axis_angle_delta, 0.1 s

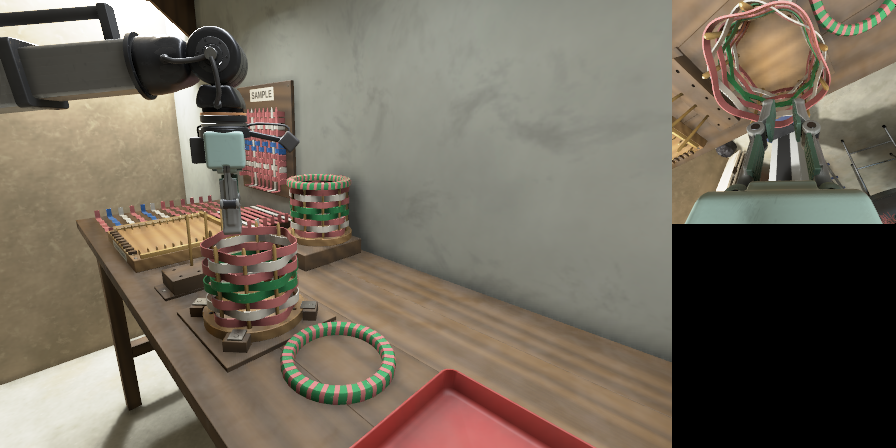R 591 -407 181, 0 0 -100, -48 -88 0, 20. Base. Camera 364 -893 327, 65 71 -28, 74 -67 0

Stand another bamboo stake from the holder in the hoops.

position: 1.2 6.4 0.0; rotation: 0.00 0.00 1.00 8.5
base: 0.0 0.0 0.0
